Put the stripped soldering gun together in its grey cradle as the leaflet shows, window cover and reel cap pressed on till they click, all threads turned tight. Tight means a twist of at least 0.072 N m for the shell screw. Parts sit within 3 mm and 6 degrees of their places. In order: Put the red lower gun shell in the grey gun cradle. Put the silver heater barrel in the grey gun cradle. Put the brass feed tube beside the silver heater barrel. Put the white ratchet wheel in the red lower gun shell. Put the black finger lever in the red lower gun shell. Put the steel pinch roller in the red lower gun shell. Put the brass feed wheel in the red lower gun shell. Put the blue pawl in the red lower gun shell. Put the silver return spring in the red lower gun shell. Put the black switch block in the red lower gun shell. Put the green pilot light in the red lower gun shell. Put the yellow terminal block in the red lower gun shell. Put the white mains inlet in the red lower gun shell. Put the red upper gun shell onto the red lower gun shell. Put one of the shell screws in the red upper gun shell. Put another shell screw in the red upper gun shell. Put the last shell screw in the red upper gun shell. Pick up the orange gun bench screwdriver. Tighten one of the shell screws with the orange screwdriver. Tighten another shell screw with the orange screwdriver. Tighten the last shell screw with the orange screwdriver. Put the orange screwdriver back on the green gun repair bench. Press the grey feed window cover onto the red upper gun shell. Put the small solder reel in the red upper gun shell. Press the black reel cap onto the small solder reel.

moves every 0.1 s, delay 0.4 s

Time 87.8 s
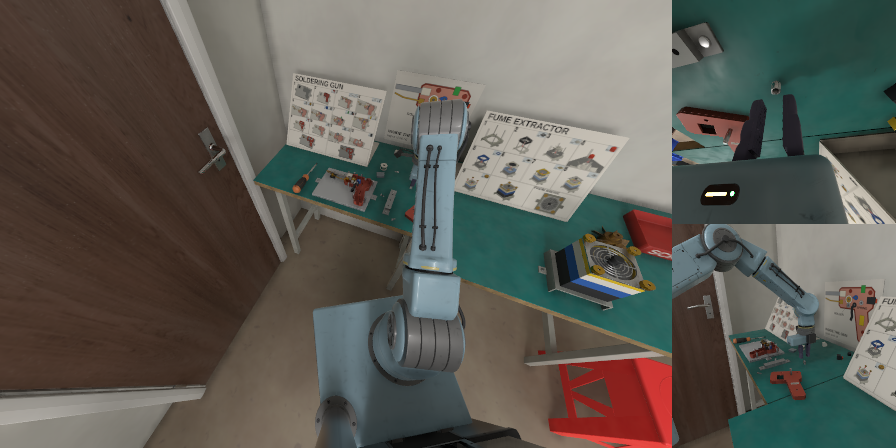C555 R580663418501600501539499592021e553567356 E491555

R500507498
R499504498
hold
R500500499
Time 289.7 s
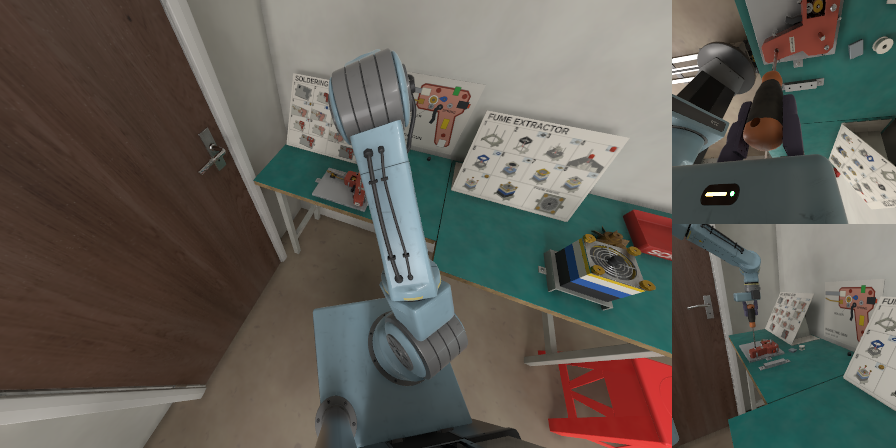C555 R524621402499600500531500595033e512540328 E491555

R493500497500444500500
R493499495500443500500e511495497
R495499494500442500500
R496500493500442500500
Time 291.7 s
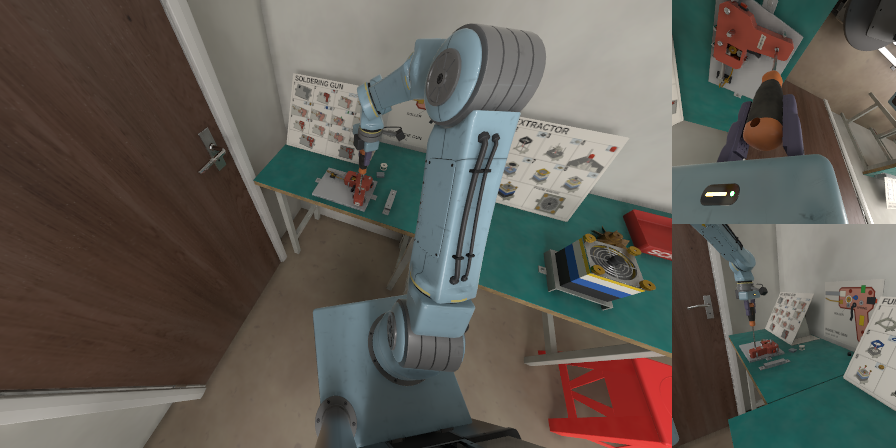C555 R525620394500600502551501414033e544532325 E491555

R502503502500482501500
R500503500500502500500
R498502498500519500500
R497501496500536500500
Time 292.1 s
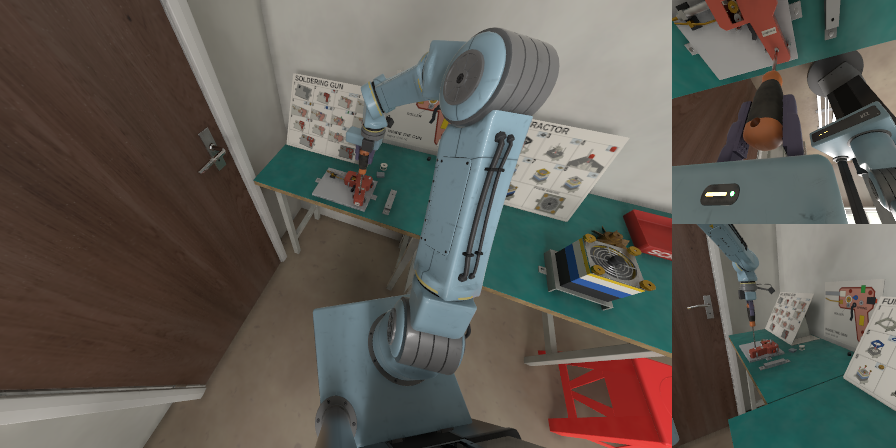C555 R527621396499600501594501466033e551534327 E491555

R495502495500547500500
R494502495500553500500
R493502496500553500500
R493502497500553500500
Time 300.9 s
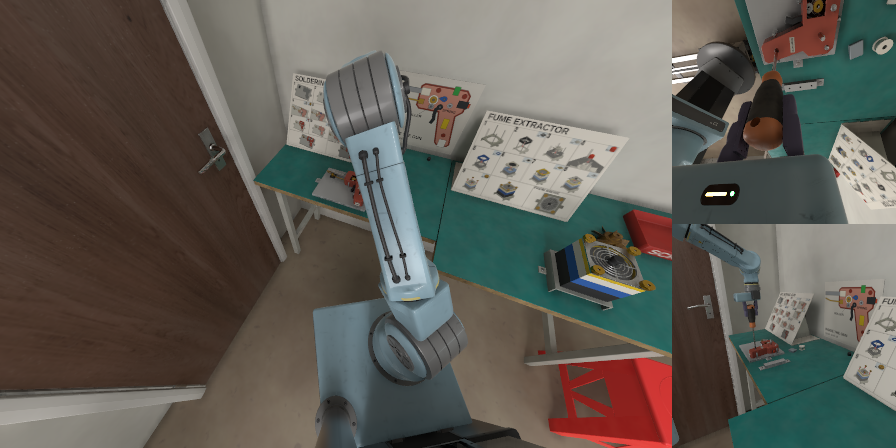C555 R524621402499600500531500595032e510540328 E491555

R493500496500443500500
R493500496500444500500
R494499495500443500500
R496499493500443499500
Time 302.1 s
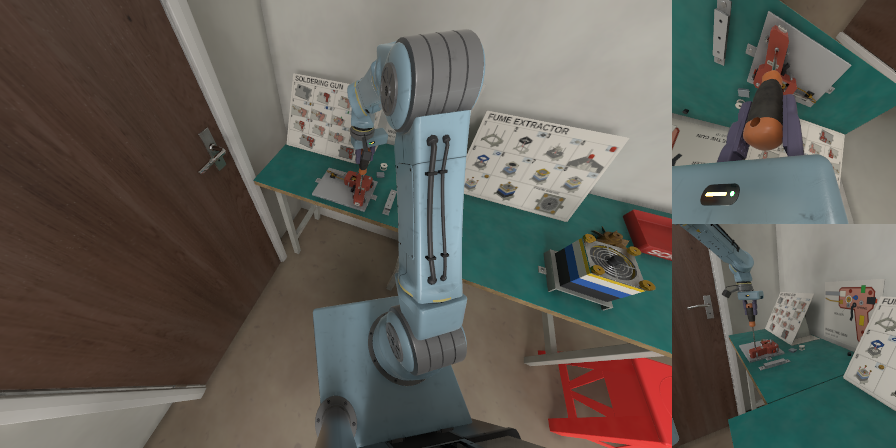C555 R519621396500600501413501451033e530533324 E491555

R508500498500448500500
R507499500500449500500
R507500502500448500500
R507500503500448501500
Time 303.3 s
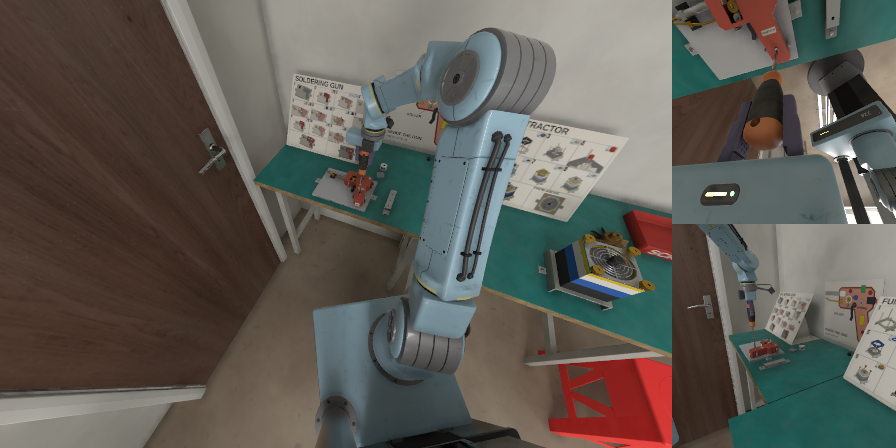C555 R526622396499600501594501466033e549534327 E491555

R495502495500548500500
R494502495500553500500
R493502496500554500500
R493502498500555500500
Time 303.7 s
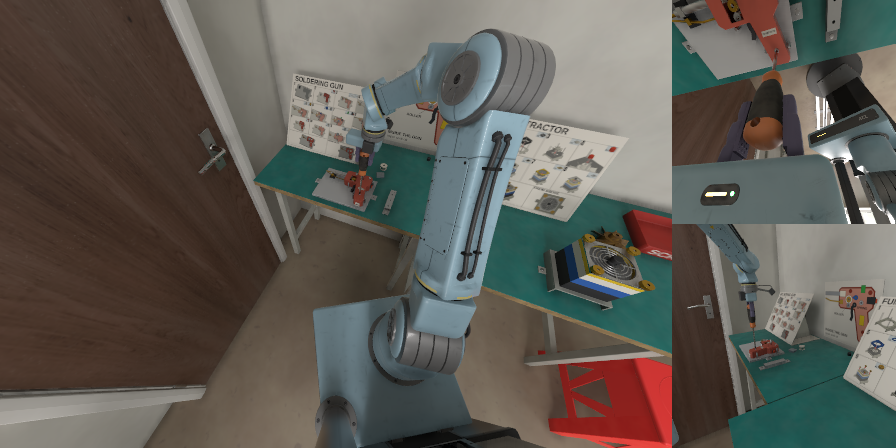C555 R526622396499600501583501444032e548534327 E491555

R492502499500555500500
R492502500500555500500
R492502502500554500500
R493502504500554500500
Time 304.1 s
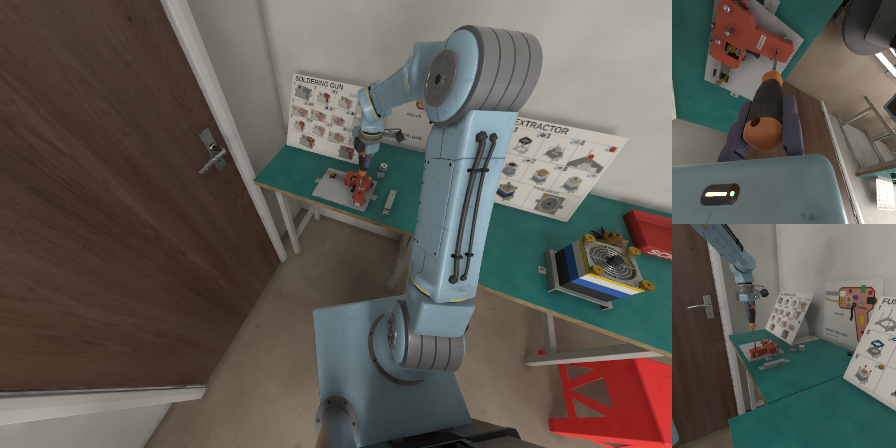C555 R523622394500600502519502402032e541532325 E491555

R494502505500555500500
R495502506500555500500
R496502507500557500500
R497502508500558500500
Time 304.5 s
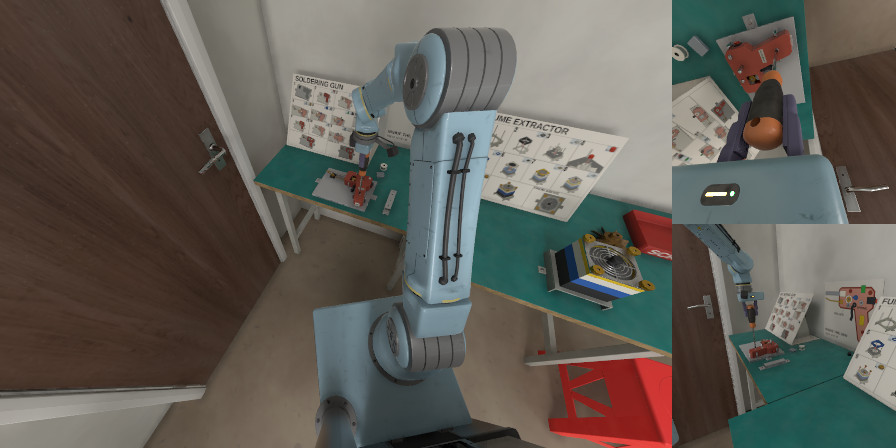C555 R520622394500600502441502419032e533532324 E491555

R499502508500558500500
R501502508500557500500e480508505
R503502508499556500500e480509505
R504502507499557500500
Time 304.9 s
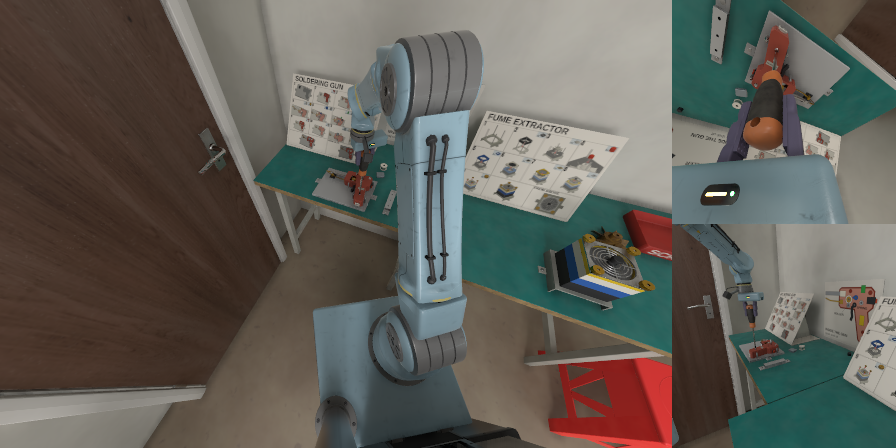C555 R519622397500600501401501490032e526534326 E491555

R506502505500558500500
R506502504500558499500
R507502503499557499500
R505502501500542500500
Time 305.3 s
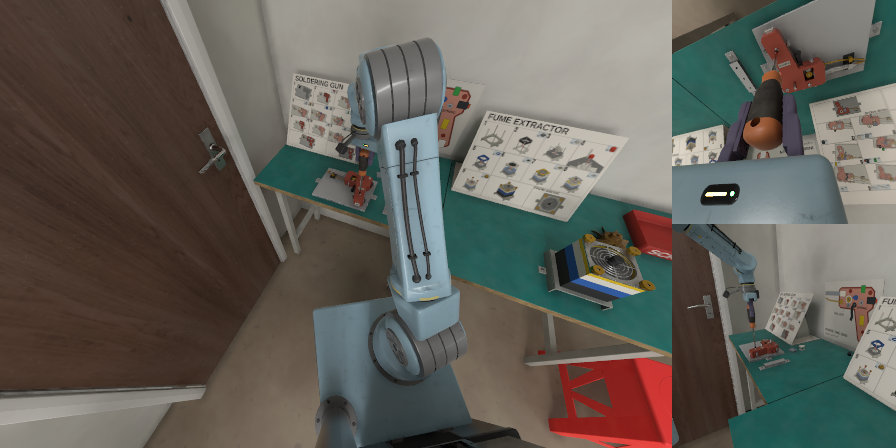C555 R520622401500600500426500567032e518537327 E491555

R503502500500520500500
hold
hold
R500502499500501500500
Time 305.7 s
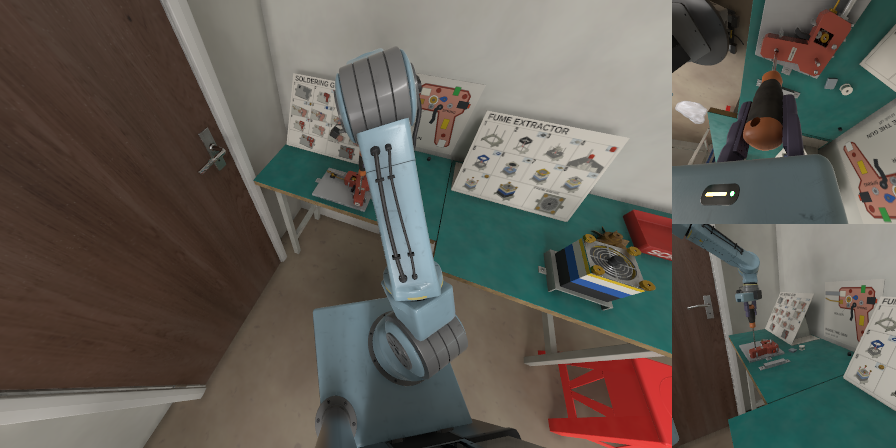C555 R522622402499600500494500600032e513540328 E491555

R501502499500510500500
R503502500500519500500
R503502500500522500500
R503502499500523500500
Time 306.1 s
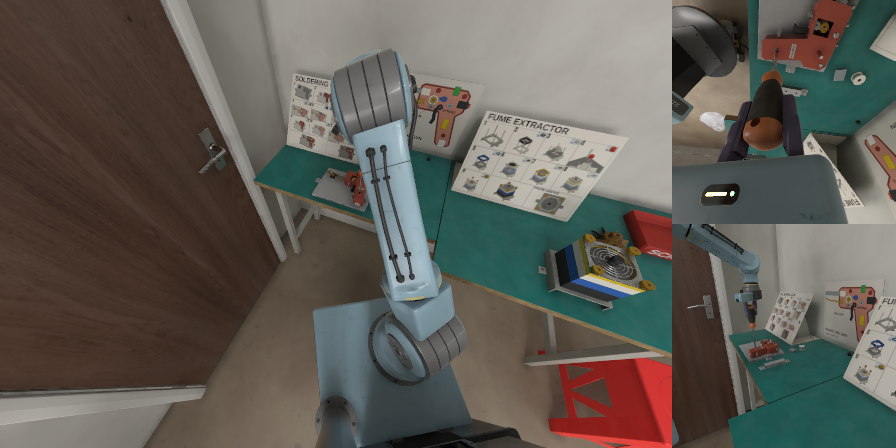C555 R523622402499600500499500600032e512540329 E491555

R503502499500524500500
R503502499500522500500
R499500500500494500500
hold
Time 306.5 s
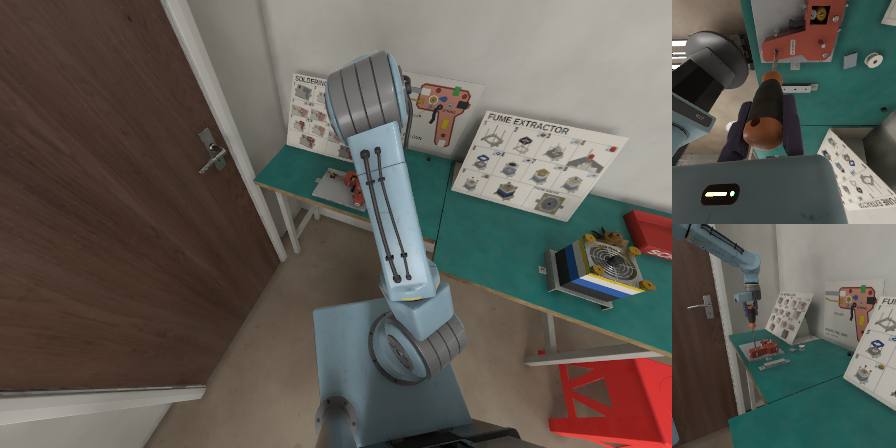C555 R524622402499600500529500596032e510541329 E491555

hold
hold
hold
R500501500500506500500
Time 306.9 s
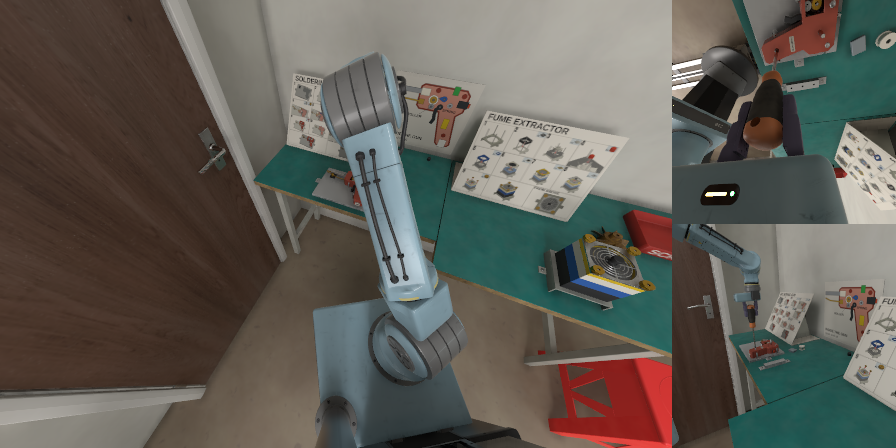C555 R524622402499600500533500595032e509541328 E491555

R500502500499512499500
R500502500499511499500
R501502500500507500500
R501502499
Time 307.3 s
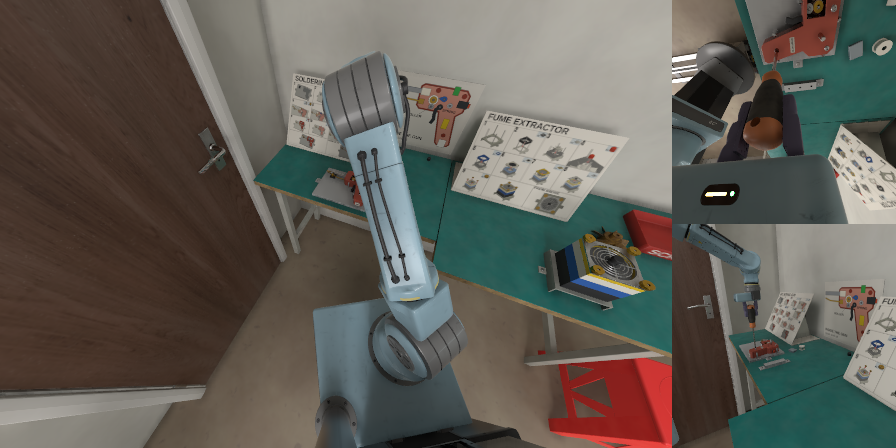C555 R524622402499600500536500593032e509541328 E491555

R500502500500502500500
hold
hold
R496491501499495499500
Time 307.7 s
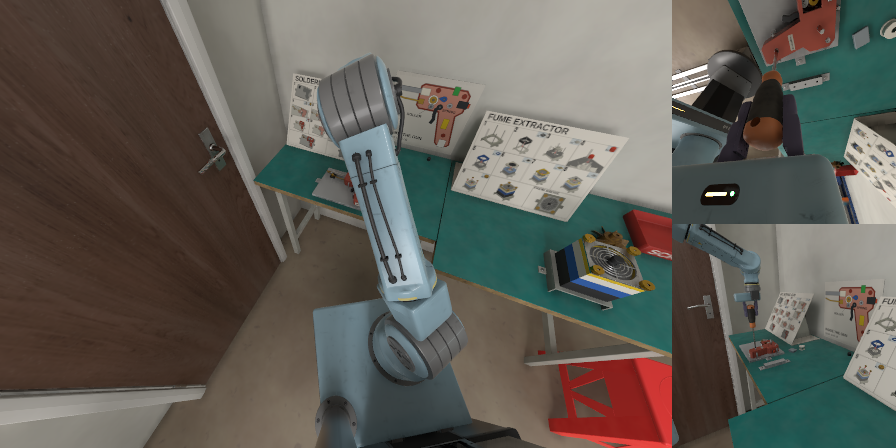C555 R524622402499600500546500589032e508542329 E491555

R489483503497489496500
R476487506495476491500
R464499511493464486500
R457505512490458483500
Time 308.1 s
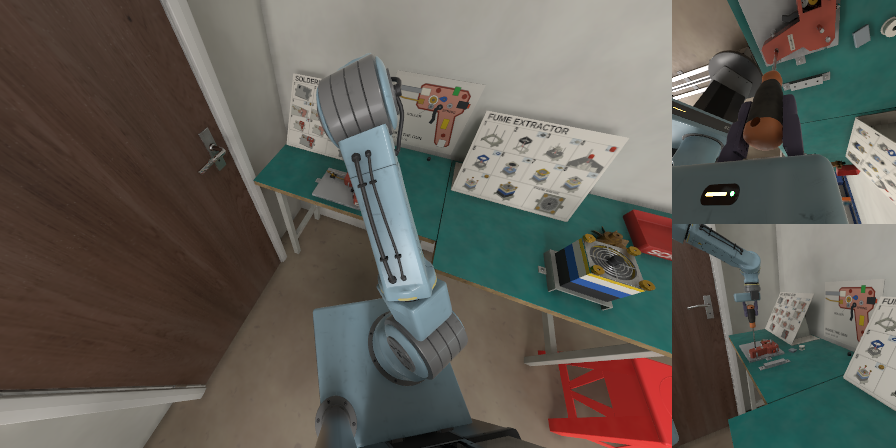C555 R524621402500600499544500590033e508542328 E491555

R458507509489457482500
R460510506488457483500
R459512504486456482500
R462514502485458482500
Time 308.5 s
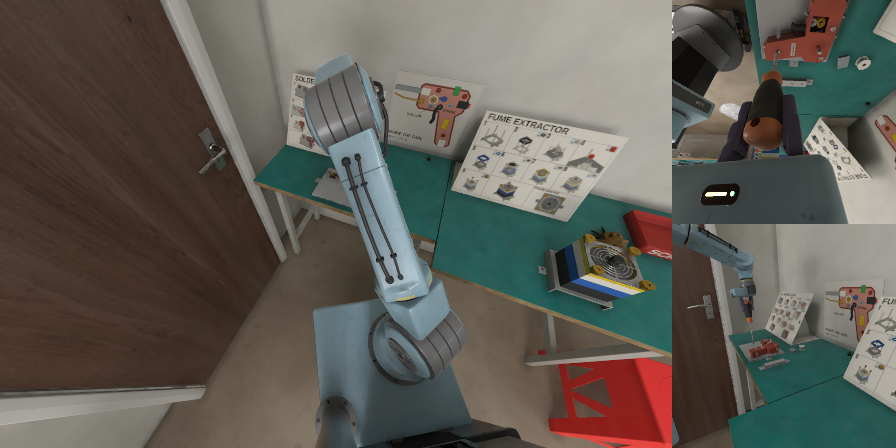C555 R510618406521598494498507600032e500548331 E491555

R465515499483459482500
R467517497482459481500
R470518495482460480500
R473519494480460479500
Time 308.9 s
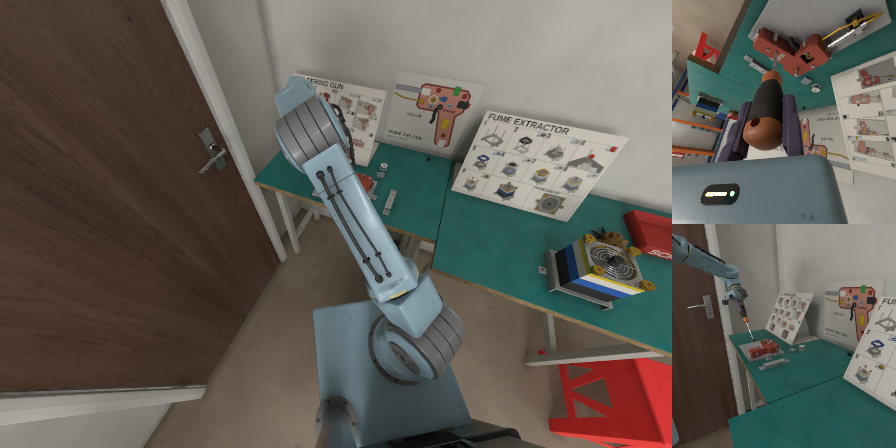C555 R493623408549587498444534575032e487559333 E491555

R477520493480463478500
R481520493479464477500
R483520492479464475500
R487519491479465474500
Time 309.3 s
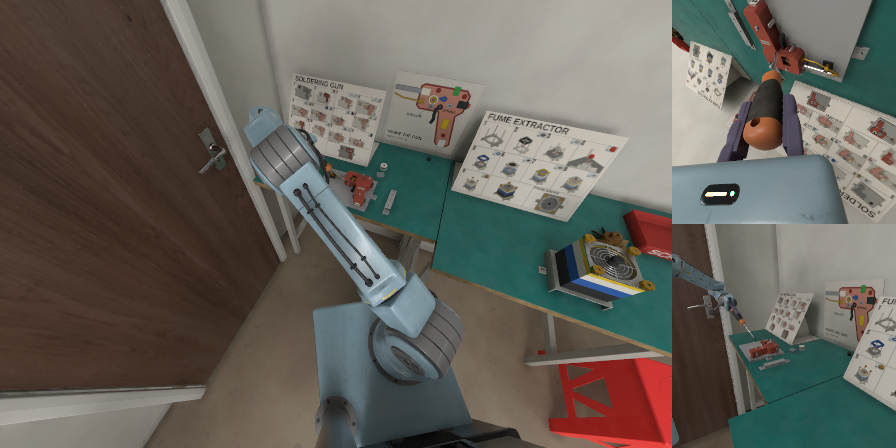C555 R480631406570570513429568519032e475569330 E491555

R491519491479466473500
R495519491480467471500
R499518492480468469500
R502516493481470468500
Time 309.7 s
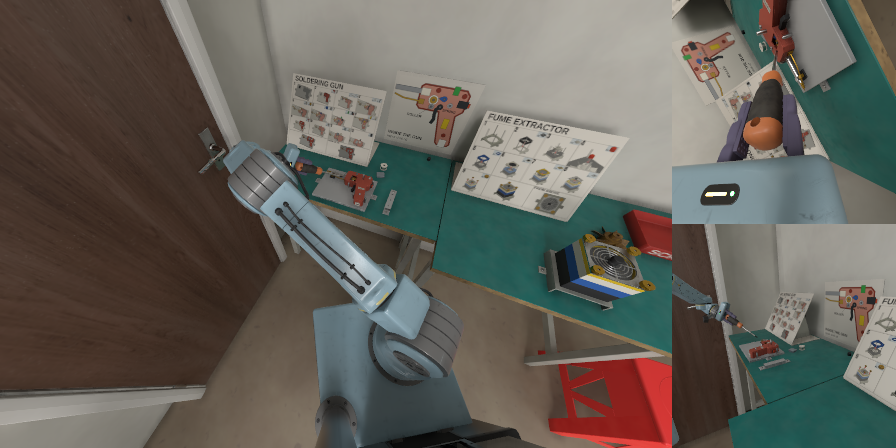C555 R472639403580549536464586463032e465575322 E491555

R505515495483471467500
R508513497484472465500
R510513500485472463500
R509512508487473463500
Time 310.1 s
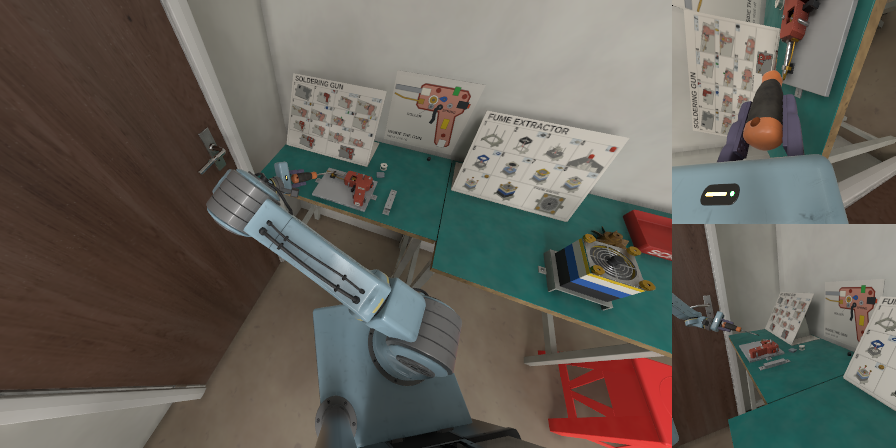C555 R471647399573528562528571435032e458579314 E491555

R504513517488476466500
R490512532492484477500
R479511543497492488500
R478517539499497496500
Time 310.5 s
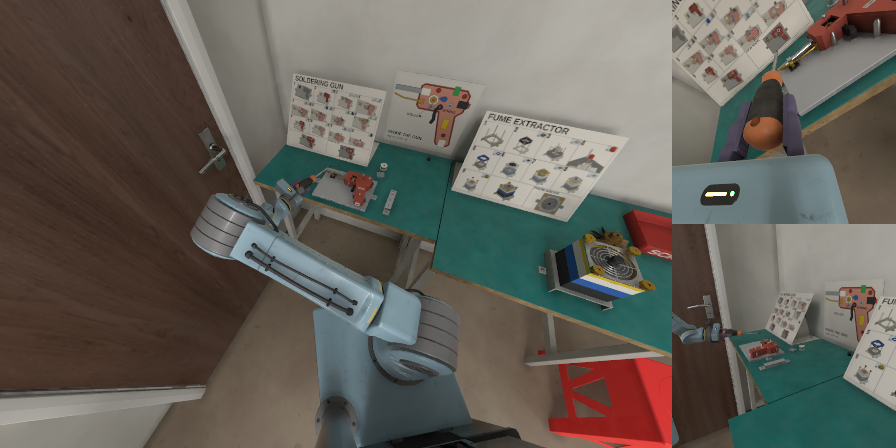C555 R475653400552509585582525448032e451586306 E491555

R484524526
R492521512
R498514504
R500505500
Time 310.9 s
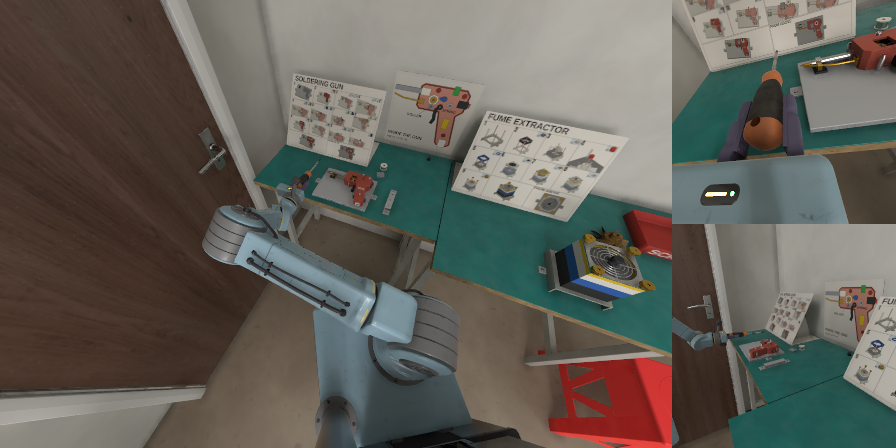C555 R468659415540506592592500460032e451598313 E491555

R500502500
hold
R500500500
hold
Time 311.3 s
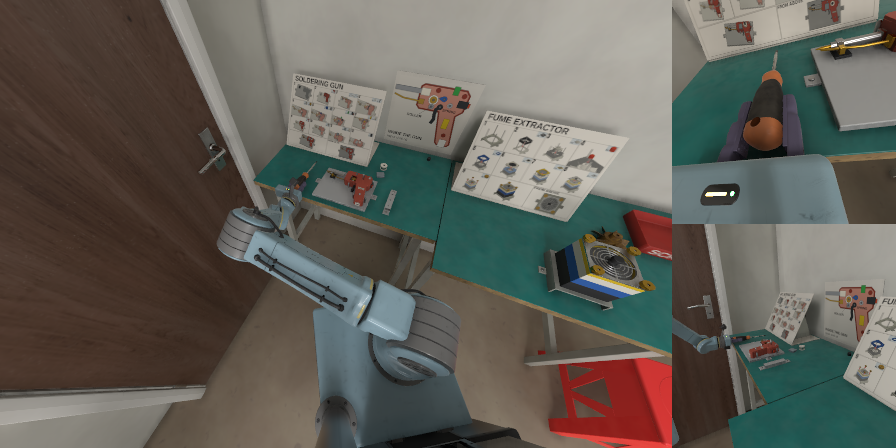C555 R466666418539506592592501461032e451605316 E491555

hold
R500500500501500500500
R500502500
R500503499501499500500
R500503499
R500503500
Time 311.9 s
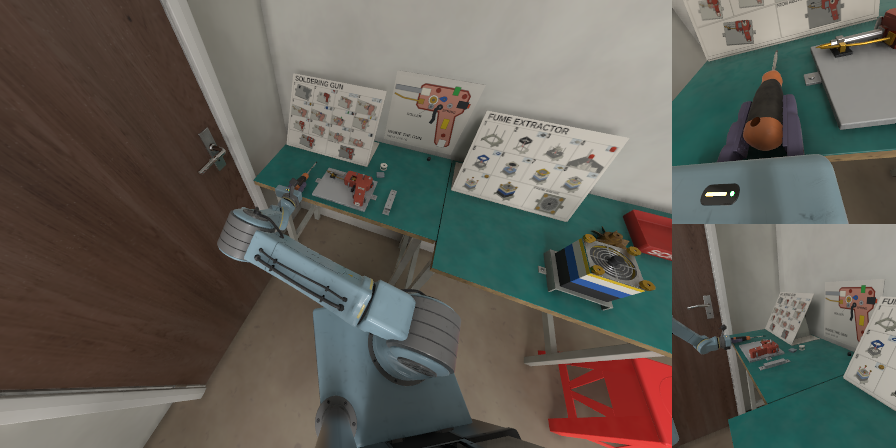C555 R466666419539506592592501461032e451605316 E491555

R500503500
R500503500
R500502500
R500500500
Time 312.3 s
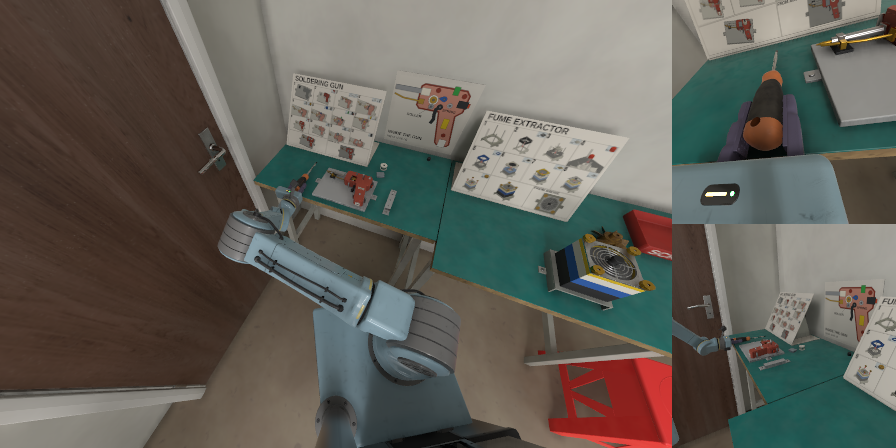C555 R466667418538505592592501461032e451607316 E491555

hold
hold
hold
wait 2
R500500500500500500510
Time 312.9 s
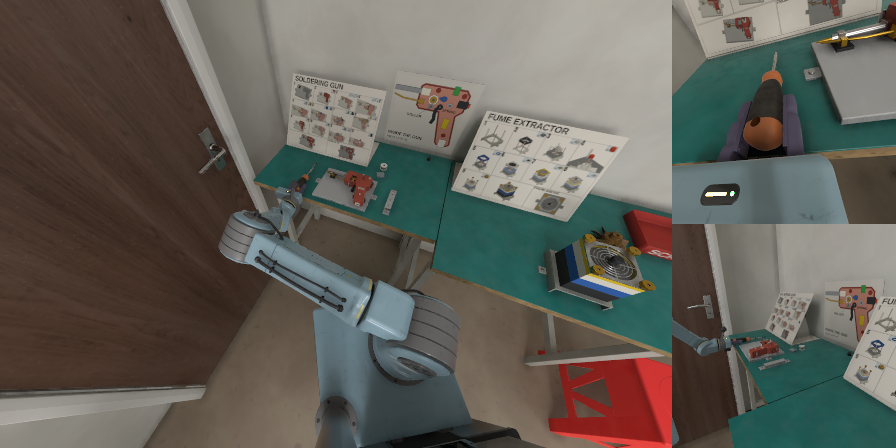C555 R466668418539505592592501461032e451607316 E491555

R500500500500500500509
hold
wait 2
R501499500
R501497500
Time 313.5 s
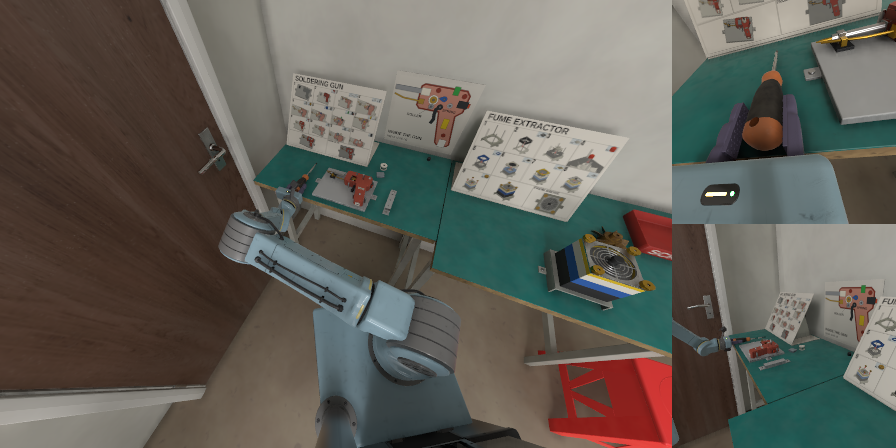C555 R466668418539505592592501461042e451607316 E491555

R501491500
R500483500
R502475500499501502500
R506472501498501504495
R520477504494502511500
R537487508488505521500
